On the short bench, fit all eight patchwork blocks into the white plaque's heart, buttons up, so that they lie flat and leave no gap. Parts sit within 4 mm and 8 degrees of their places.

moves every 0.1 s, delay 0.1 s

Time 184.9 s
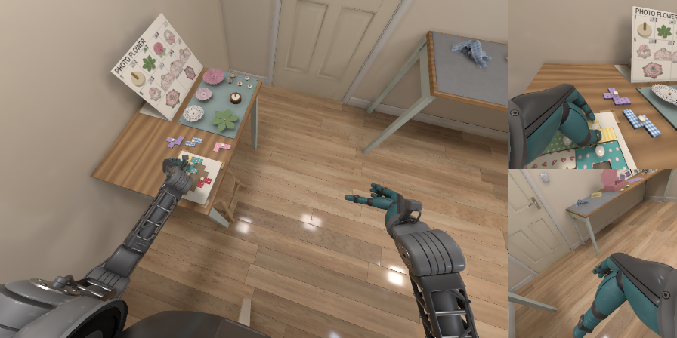C567 R577633288455570556589529535096t515488623i521606624m504606625r487607622e600628171 L414693340516580558598496478011t515472624i515434626m507456572r490460566e397643222

L500486500m500500502e495497502
L498483501499501500500
L494486505499504500500
L490493509499508501500
L484497513499512501500
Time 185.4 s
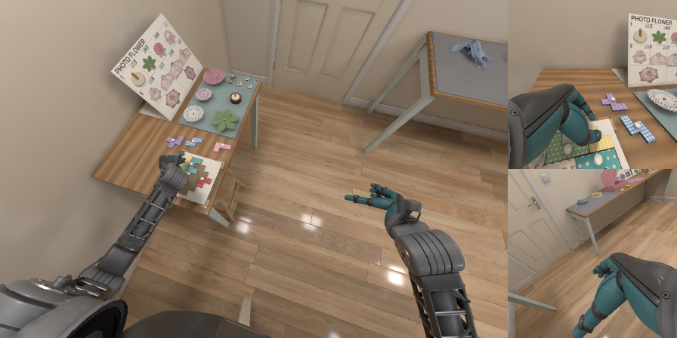C567 R577633288455570556589529535096t515488623i521606624m504606625r487607622e599628171 L413686341518581556597496475011t515472624i515434626m507456574r490460566e394642223

L480499517499515501500
L477499519499516502500
L477499520499517502500e467478514
L477499519499517502500e466474517
L476498519499517502500e469473518
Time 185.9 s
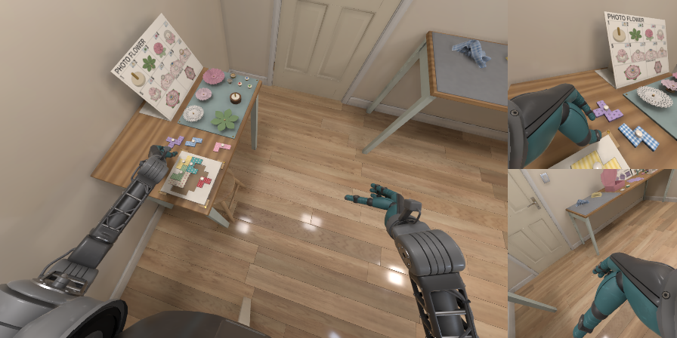C567 R577633288455570556589529535096t515488623i521606624m504606625r487607622e599628171 L402686350530583548586498449011t515472624i515434626m507456574r490460566e380634228

L477499519499518502500
L478499520499518502500
L478499520499517502500
L479499520499517502500
L480500517499515501500
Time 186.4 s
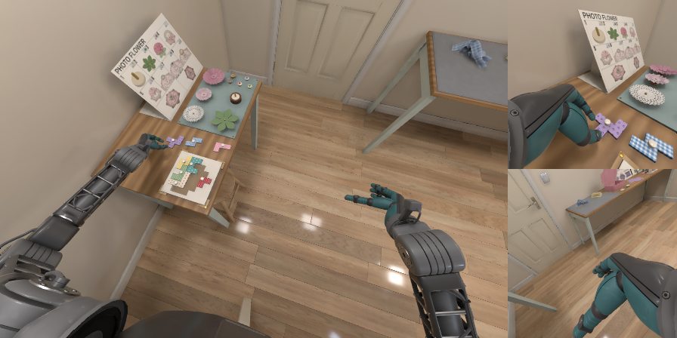C567 R577633288455570556589529535096t515488623i521606624m504606625r487607622e600628171 L390686359540585535566499425011t515471624i515434626m507456574r490460566e366619239

L482499515499513501500
L487499510500509501500
L491499507500505501500
L496501502
L499500501500501500500
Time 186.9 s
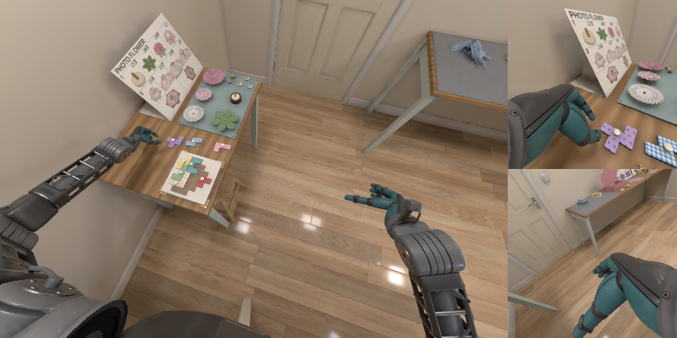C567 R577633288455570556589529535096t515488623i521606624m504606625r487607622e600628171 L383686365544586527552500414011t515471624i515434626m507456574r490460566e360605251

hold
hold
L503503501
L507506502
L514510504
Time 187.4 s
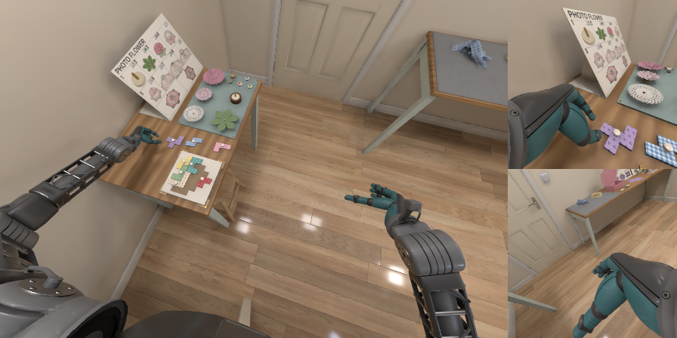C567 R577633288455570556589529535096t515488623i521606624m504606625r487607622e600628171 L383686365544586526551500414011t515471624i515434626m507456574r490460566e360605251

L519514507
L522517509
L521518509
L515516506
L509512504
